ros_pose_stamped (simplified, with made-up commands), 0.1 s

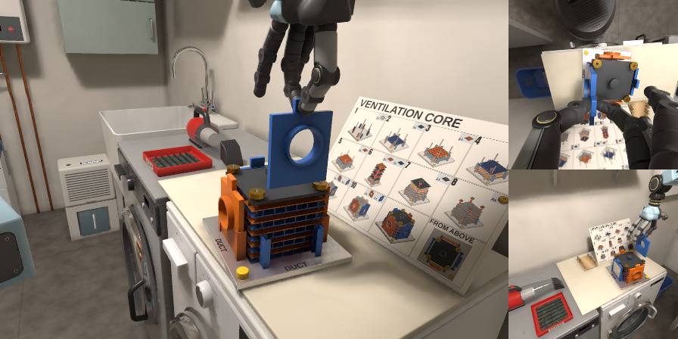R 536 -238 322, 4 6 -100, 45 89 8, 3, tips 0 -14 175, 30 96 176, 0 12 178, -30 99 175. Base. Camera 91 -519 402, 71 60 -36, 65 -76 3
pose: {position: {x: 0.5359, y: -0.2379, z: 0.3219}, orientation: {x: 0.230, y: 0.973, z: 0.036, w: 0.012}}
gripper: {position: 0.0032}
thumb: {thumb_x: 0.0000, thumb_y: -0.0141, thumb_z: 0.1752}
index: {index_x: 0.0303, index_y: 0.0958, index_z: 0.1756}
middle: {middle_x: 0.0000, middle_y: 0.0124, middle_z: 0.1775}
ring: {ring_x: -0.0303, ring_y: 0.0985, ring_z: 0.1751}
base: {forward: 0.0000, left: 0.0000, turn_left: 0.000}

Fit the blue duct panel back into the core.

pose: {position: {x: 0.5351, y: -0.2408, z: 0.2938}, orientation: {x: 0.237, y: 0.971, z: 0.033, w: 0.014}}
gripper: {position: 0.0000}
thumb: {thumb_x: 0.0000, thumb_y: 0.0076, thumb_z: 0.1644}
index: {index_x: 0.0303, index_y: 0.0954, index_z: 0.1758}
middle: {middle_x: 0.0000, middle_y: -0.0205, middle_z: 0.1596}
ring: {ring_x: -0.0303, ring_y: 0.0982, ring_z: 0.1753}
